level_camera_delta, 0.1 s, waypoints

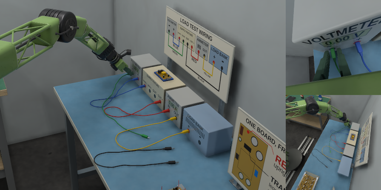R -47 973 1918, 58 75 33, 42 8 -91, 22. Base. Camera 1015, 1 50 87, 100 -2 0

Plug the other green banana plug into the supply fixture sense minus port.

R498490498500500499500 B500500500
